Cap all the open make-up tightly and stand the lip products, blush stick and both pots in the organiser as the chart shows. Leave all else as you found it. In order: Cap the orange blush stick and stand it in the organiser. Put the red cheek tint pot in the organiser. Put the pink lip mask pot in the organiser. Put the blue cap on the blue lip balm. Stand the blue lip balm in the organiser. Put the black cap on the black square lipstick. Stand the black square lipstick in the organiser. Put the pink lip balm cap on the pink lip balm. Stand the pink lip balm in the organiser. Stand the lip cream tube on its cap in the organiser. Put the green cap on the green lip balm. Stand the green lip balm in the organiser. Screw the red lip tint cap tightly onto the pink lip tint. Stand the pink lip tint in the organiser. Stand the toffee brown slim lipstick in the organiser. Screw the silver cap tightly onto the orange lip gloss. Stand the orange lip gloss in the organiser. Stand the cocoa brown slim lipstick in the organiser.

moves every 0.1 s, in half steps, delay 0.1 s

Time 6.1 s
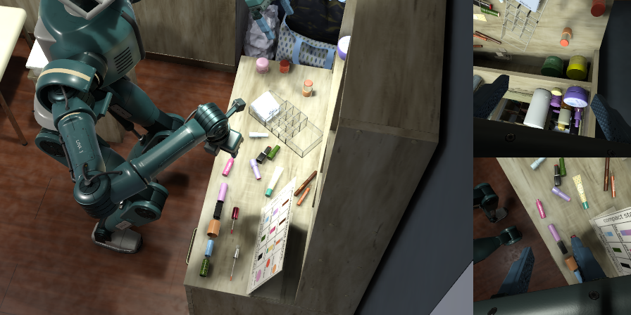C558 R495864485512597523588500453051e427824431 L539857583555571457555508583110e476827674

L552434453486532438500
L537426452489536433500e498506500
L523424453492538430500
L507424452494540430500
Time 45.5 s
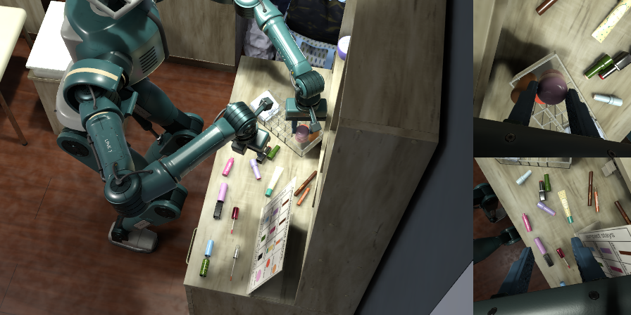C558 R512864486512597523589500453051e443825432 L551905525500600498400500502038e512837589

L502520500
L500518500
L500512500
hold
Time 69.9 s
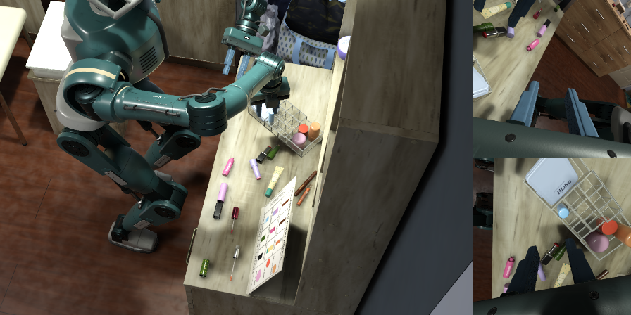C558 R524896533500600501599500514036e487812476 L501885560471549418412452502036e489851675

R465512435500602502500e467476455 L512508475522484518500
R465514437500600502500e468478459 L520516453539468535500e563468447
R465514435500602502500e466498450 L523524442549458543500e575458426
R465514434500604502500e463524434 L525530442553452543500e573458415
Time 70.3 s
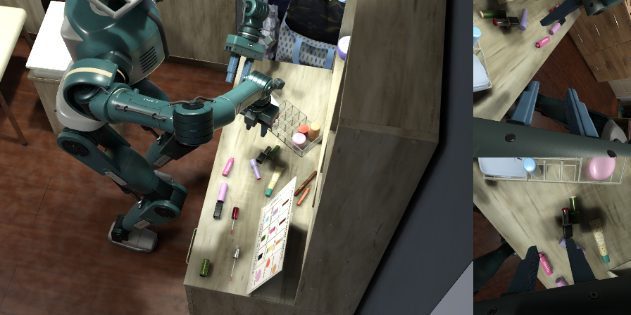C558 R515899517500600501575501434036e477807463 L504888552474562426427437473036e500846665

R465518434500604502500e460538430 L526536444553446541500e565458406
R467518435498604502500e457534437 L526536444552442537500
R465520435498604502500e454538440 L526536444549438533500
R465520435500604502500e448534443 L524536444548436529500
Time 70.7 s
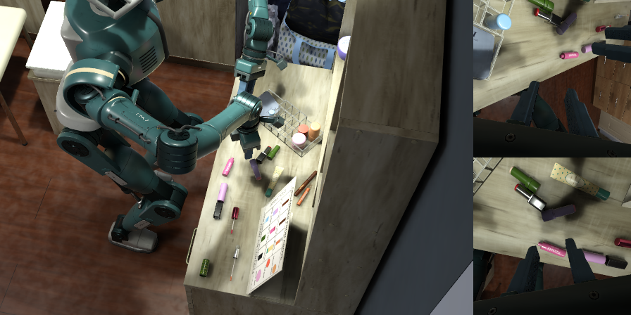C558 R508902503500600501507501400036e468815448 L510896539480581445467441426036e513837643

R465522435500604502500e445540446 L524536446545434524500
R465522437498604500500e444536452 L525538448545432520500
R465524437498604500500e436540451 L525538448542428516500
R465524435500604500500e435538460 L524536446541426512500
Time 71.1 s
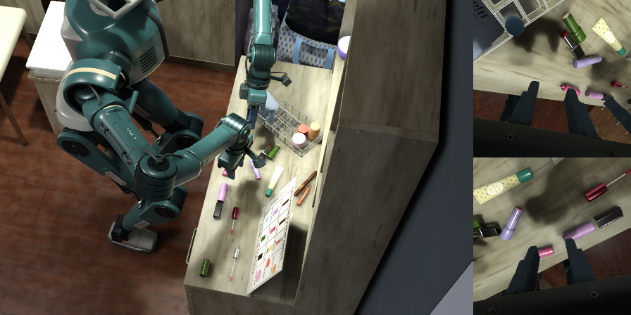C558 R501907490500600500435500424036e455823437 L515905528488593466519469407036e518831618

R465526435500604502500 L525538448540426507500
R468528439500604502500 L525538448537426503500
R472532448500596500500e445538478 L522536455532432498500
R476532458498582500500e456534484 L517532464527440495500
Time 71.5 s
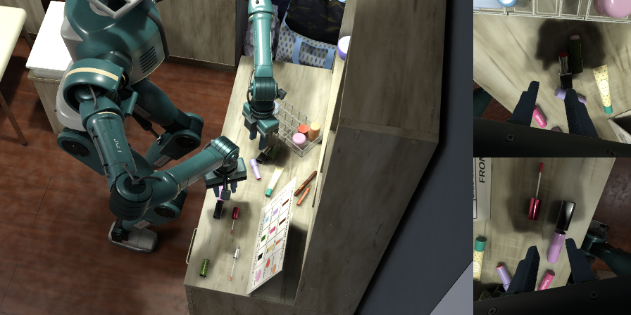C558 R494913477500600501401500490036e441830431 L520913517497599490566495425036e513832592

R482524469498560500500e472518491 L512526475519456494500
R490516482500538500500e485502495 L507516484512472498500
R497508493500518500500e496500499 L503508493504486499500
hold
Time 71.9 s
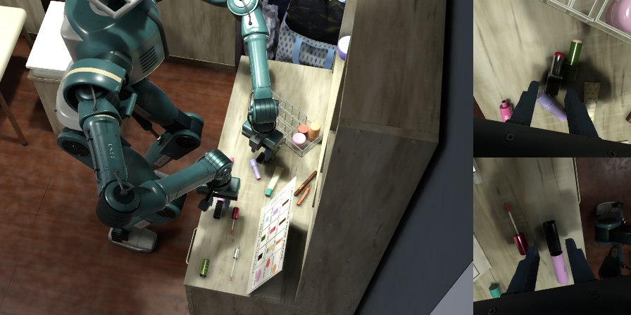C558 R491917472500600500402500522036e437832429 L522917513500600500582500442036e509834581

hold
L502498500
hold
hold
hold
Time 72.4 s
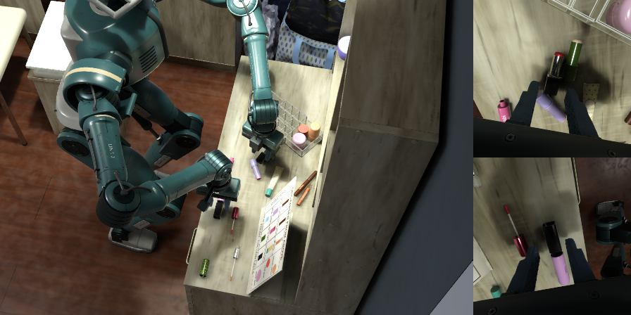C558 R491917472500600500402500521036e437832429 L522917513500600500582500442036e509834582

R498510500 L499504496502498500500
R498520502 L499508494502494500500
R498526500 L499516496
R498526500 L500524498
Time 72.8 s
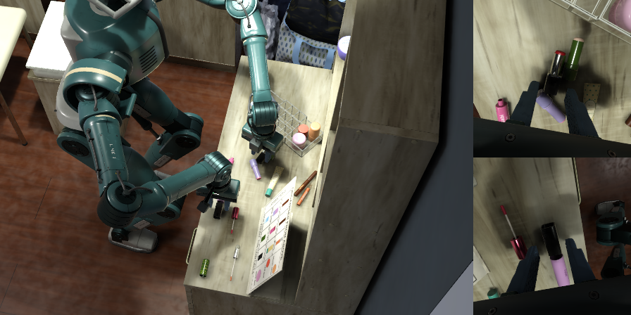C558 R491920473500600500402500521036e438833429 L521918512500600501583500445036e508835580

R500528500 L498528500
R500526500 L498526500
R500516500 L500516500
hold
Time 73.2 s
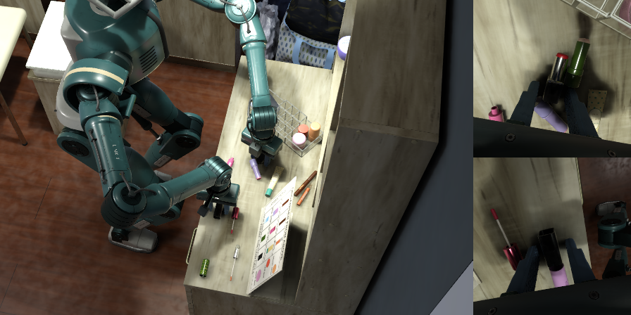C558 R491926473500600500402500521036e440835430 L521924512500600501583500445036e508839579

hold
R500500500500500500464 L500500500500500500464
hold
hold
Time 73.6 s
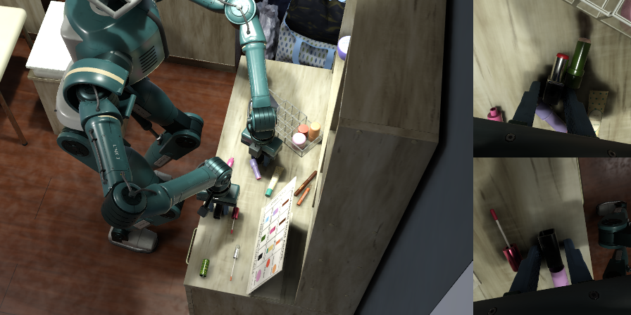C558 R491926473500600500402500521023e440835430 L521924512500600501583500445023e508839579

hold
hold
hold
hold
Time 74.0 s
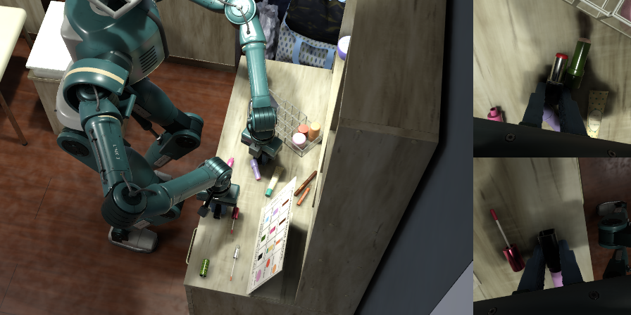C558 R491926473500600500402500521019e440835430 L521924512500600501583500445018e508839579

hold
R503462506500482498500 L498464502496508503500
R507428513499462496500 L496432509493518507500
R514420530497434493500 L488428531483540516500
R521434547494408489500 L477448551474564523500
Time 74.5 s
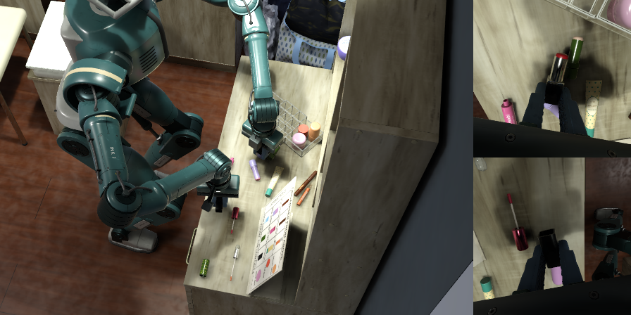C558 R492914476503600500400503494019e438832430 L520913515494600495573501432018e512833588

R528446562491396487500 L474464564466574525500
R532454569489396488500e553474520 L469474571461574522500
R530462572486396489500e562470527 L466482576457572519500
R531466574484396489500e565472532 L466486578452572515500
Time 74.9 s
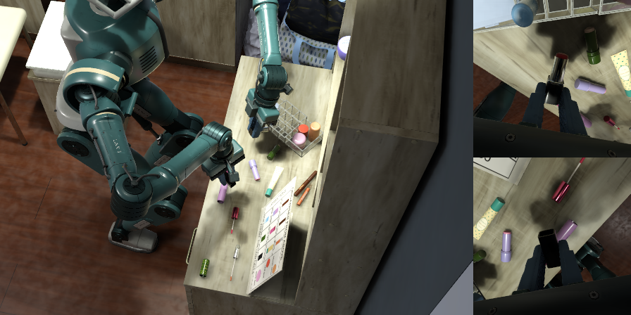C558 R499904490513599498435507425019e448827433 L514906530472593476528484405018e518837615

R531468575482396489500e566470538 L468488577449568512500
R531472577480398490500 L468490577445566509500
R530474580476398490500 L469490579440562506500
R530476580473398489500e569470560 L469490579437560502500
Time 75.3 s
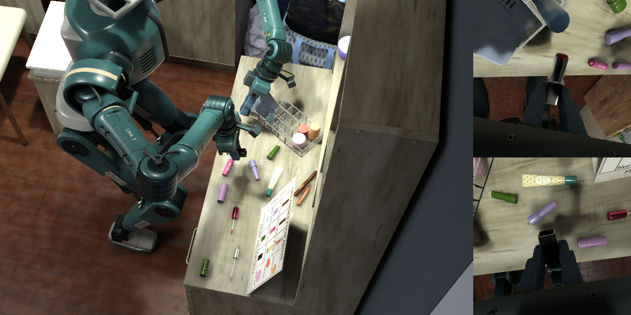C558 R505897506523597497506495400019e463821443 L507904547451577460485447417018e513848640

R528478580471398489500e563466563 L469492579435556498500
R528480580469400490500e561468572 L469492579430552497500
R526482581466402490500e555468575 L470490579428546496500
R524482583464402491500e551468582 L474490576427542494500
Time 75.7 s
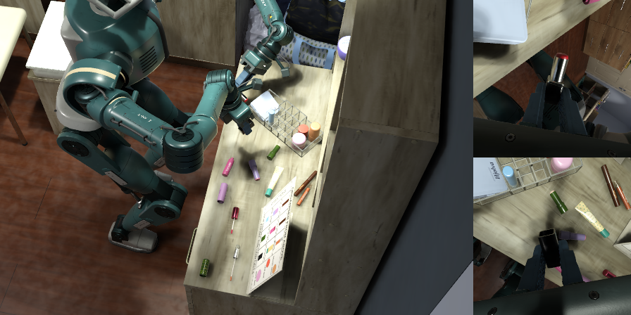C558 R511893524533594495571472435019e477813458 L501902564435555447459416464018e502858658

R520486584462402491500e545470585 L485488558435532492500
R518488584458402492500 L498484533448522494500
R514492583456404492500 L503490514469512496500
R508498582456410492500 L501496504
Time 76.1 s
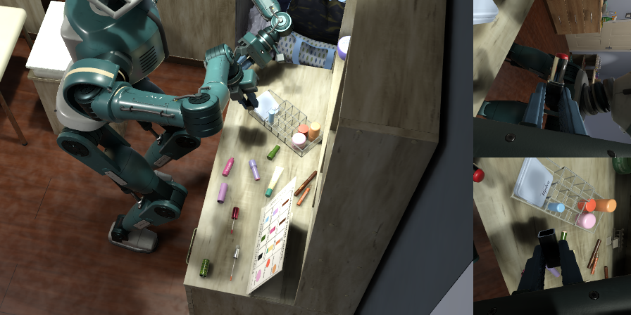C558 R515891540542591494591458499019e484808473 L499899573428537442452412504018e496862664

R496504572462426495500
R487508560473448495500e512488573
R487508539483468497500
R490506524490480500500
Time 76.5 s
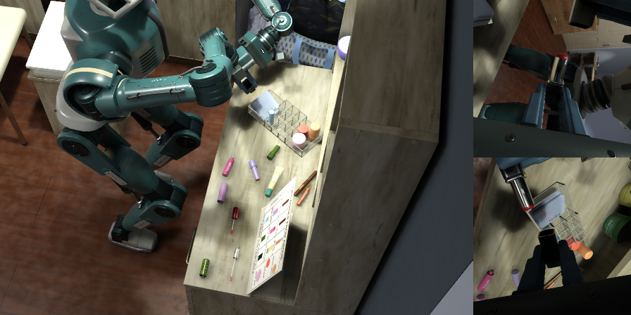C558 R514892554548587494576462552019e489805491 L499899573427536442452413506018e495863664

hold
R498500502500498500500
R500500500
hold
hold
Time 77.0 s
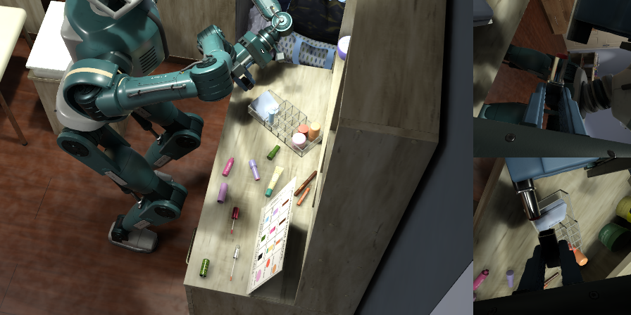C558 R513892556548587494573463558019e489805495 L499899573427537442452413506018e495863664

R496506499 L502500498
R494512499 L503498495
R491514498 L503498493
R493512497 L503498493
R496508499
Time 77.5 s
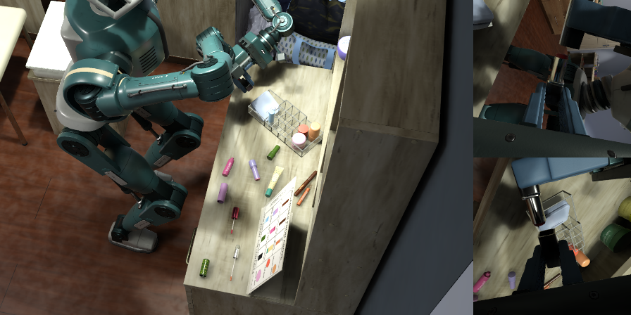C558 R512894556548587494573463557019e490806496 L500899572427536442452413506018e496863663

R496504501502502500500
hold
R500500500500500500500
hold
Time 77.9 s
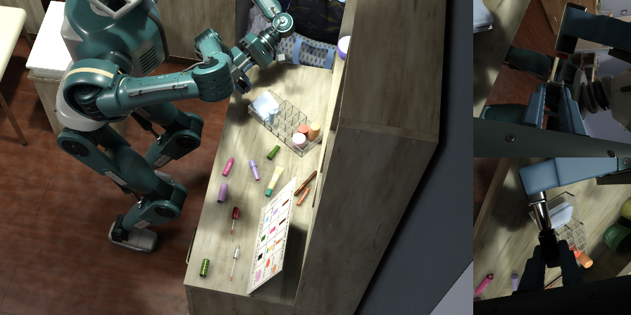C558 R511895556548587495573463557019e490807496 L500898572427537442452413506018e496863663

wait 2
R507500505502502500500
R512502508502506500500 L502500498
R506504509 L503498495
R498504509 L504496491
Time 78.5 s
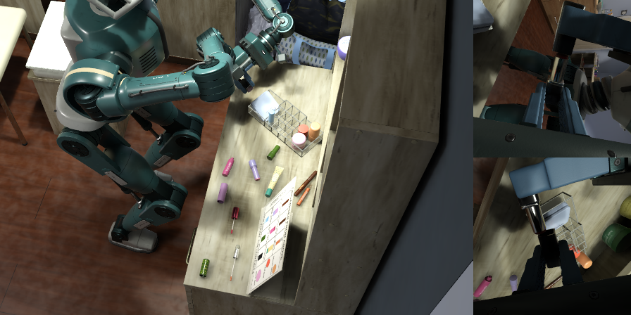C558 R512896557548587494575462555019e490807496 L500898571427537442452413506018e496863663

R497502507
hold
R496502509
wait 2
R499500504 L500498498
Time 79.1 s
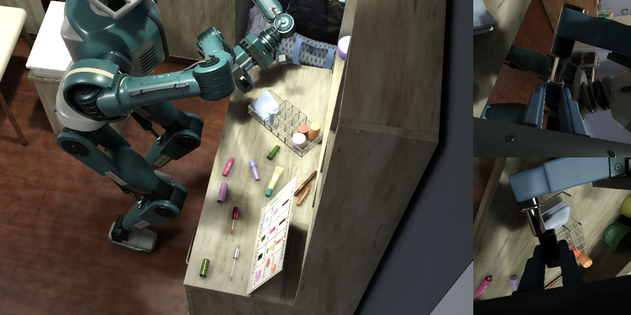C558 R513896557549587493575462555019e490808498 L500899571427537443452413505018e497863662

R502498500 L498498502
R501498496 L496500503
R503498493 L497502505
hold
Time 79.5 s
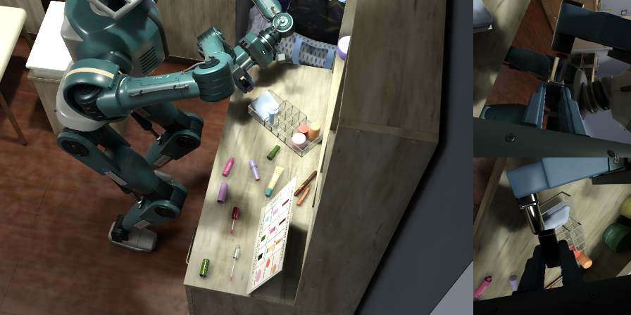C558 R513895557548587494575462555019e490807496 L500899572427537442451413506018e496863663

hold
R500500500 L500500500500502500500
hold
hold
hold
